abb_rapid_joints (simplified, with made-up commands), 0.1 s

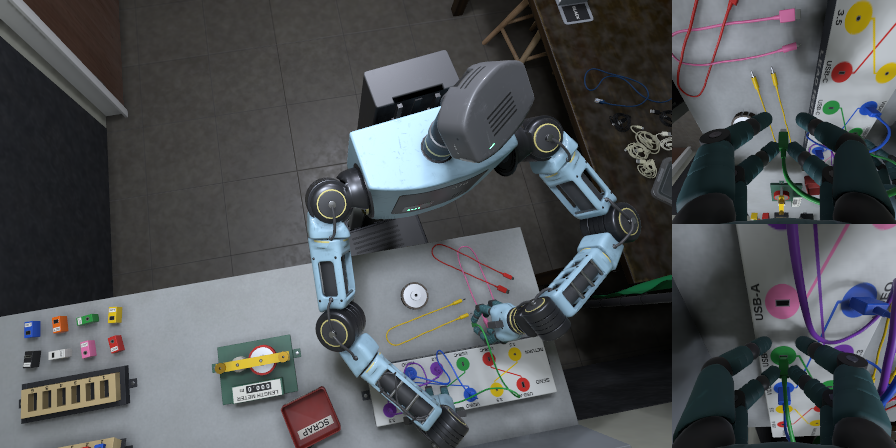R joints 65 16 -61 56 67 -87 -139, 591 -100 76, 0 19 -98, -99 13 3, 24, tips 19 -20 131, 19 20 131, -19 12 131, -19 -12 131. L joints 67 35 -67 109 -99 93 61, 429 58 166, -3 -23 -97, 99 -13 0, 23, tips 19 20 131, 19 -20 131, -19 -12 131, -19 11 131. Torso joints 729. Base. Camera 322 -302 1209, -23 8 -97, 30 95 0
T_ROB_R: MoveAbsJ [64.7,15.8,-60.9,56.0,67.0,-87.0,-139.2], v10, fine, tool0;
T_ROB_R: g_MoveTo 23.9;
T_ROB_R: Set_thumb [18.6,-20.4,131.2];
T_ROB_R: Set_index [18.6,19.7,131.2];
T_ROB_R: Set_middle [-18.6,11.6,131.1];
T_ROB_R: Set_ring [-18.6,-11.8,130.5];
T_ROB_L: MoveAbsJ [66.9,34.9,-66.8,108.5,-98.9,92.7,61.4], v10, fine, tool0;
T_ROB_L: g_MoveTo 23.4;
T_ROB_L: Set_thumb [18.6,19.7,131.1];
T_ROB_L: Set_index [18.6,-19.9,131.0];
T_ROB_L: Set_middle [-18.6,-12.1,130.6];
T_ROB_L: Set_ring [-18.6,11.1,130.6];
Set_torso [729.3];
Set_base [0.0,0.0,0.0];

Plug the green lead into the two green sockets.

T_ROB_R: MoveAbsJ [64.4,15.6,-61.0,55.4,66.8,-86.5,-139.5], v30, fine, tool0;
T_ROB_R: g_MoveTo 24.3;
T_ROB_R: Set_index [18.6,20.0,131.1];
T_ROB_R: Set_middle [-18.6,-3.1,124.4];
T_ROB_R: Set_ring [-18.6,2.8,124.1];
T_ROB_L: MoveAbsJ [66.9,34.9,-66.8,108.4,-98.9,92.7,61.4], v10, fine, tool0;
T_ROB_L: g_MoveTo 23.5;
T_ROB_L: Set_thumb [18.6,19.2,131.1];
T_ROB_L: Set_index [18.6,-20.0,131.0];
T_ROB_L: Set_middle [-18.6,3.9,122.9];
T_ROB_L: Set_ring [-18.6,-5.0,122.8];
Set_base [0.0,0.1,0.0];
